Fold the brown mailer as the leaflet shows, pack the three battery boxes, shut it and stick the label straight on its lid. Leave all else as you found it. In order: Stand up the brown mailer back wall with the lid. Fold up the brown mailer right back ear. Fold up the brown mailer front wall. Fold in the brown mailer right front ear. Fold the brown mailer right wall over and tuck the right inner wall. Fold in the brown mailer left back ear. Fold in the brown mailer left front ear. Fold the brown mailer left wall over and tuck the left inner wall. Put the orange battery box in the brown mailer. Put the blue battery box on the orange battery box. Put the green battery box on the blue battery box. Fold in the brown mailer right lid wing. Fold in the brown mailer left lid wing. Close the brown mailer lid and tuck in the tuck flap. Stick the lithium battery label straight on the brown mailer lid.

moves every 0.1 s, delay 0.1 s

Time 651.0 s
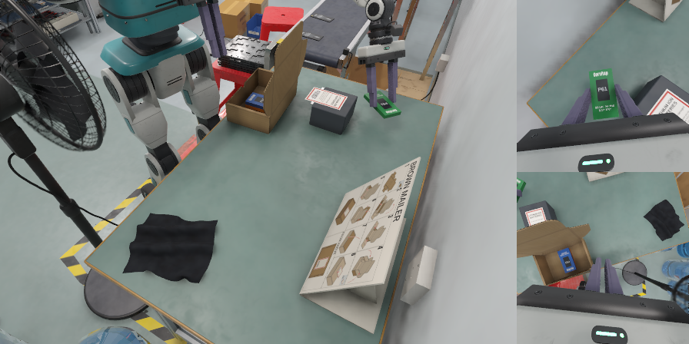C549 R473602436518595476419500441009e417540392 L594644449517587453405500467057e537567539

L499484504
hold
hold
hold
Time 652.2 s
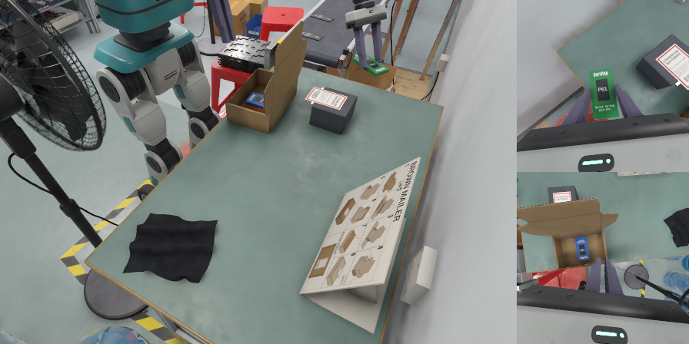C549 R479602462523595480435500424009e435540405 L592640503527586457416500446057e517565578

B478499560
B482499550
B487499537
L500501498 B492500521
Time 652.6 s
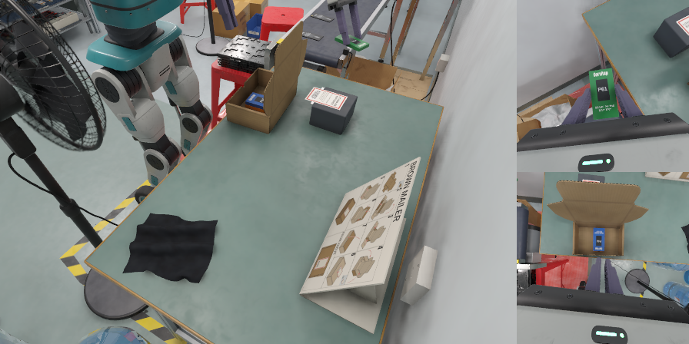C549 R479602478526595484448500415009e445540415 L584640537533586462425499434057e499565599

R500500498 L500500497501500500500
L501501497
hold
hold
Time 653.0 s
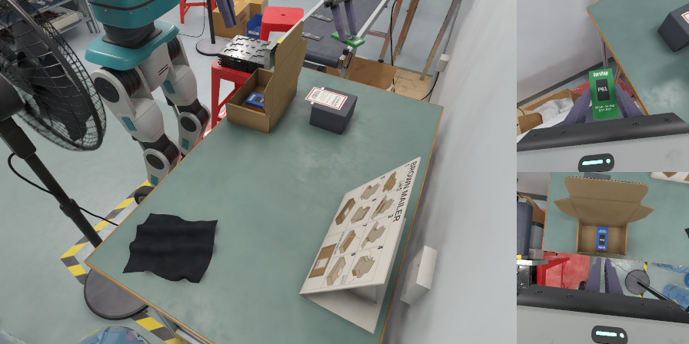C549 R479602479526595485449500414009e445540416 L584641538533587463426500433057e498565600

hold
hold
hold
hold
Re499486500
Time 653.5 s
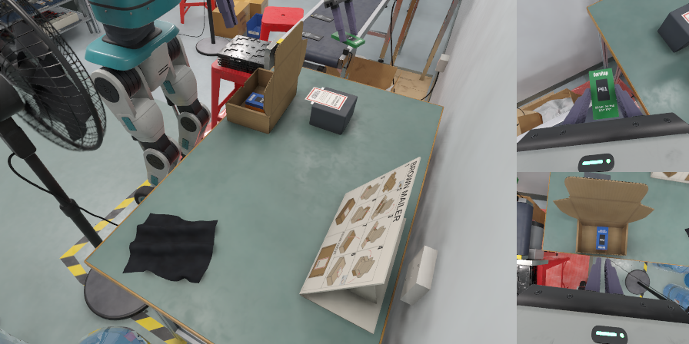C549 R479602479526595485449500414009e445540416 L584640539533587463426500433057e497565600

Re498469502
Re496460503
Re495460506
Re494461508
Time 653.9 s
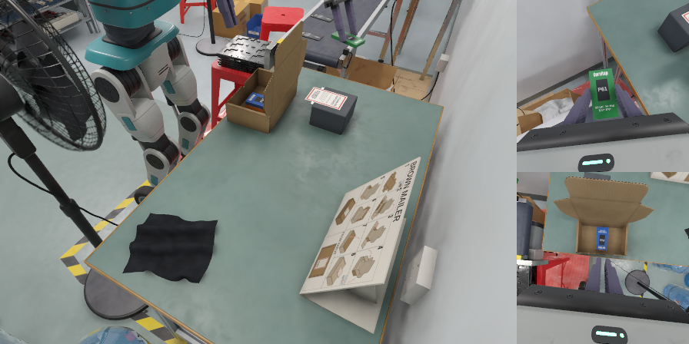C549 R479602479526595484449500414009e444525417 L584640539533587463426500433057e497565600

Re493461511
Re492462513
Re492464516
Re491465518
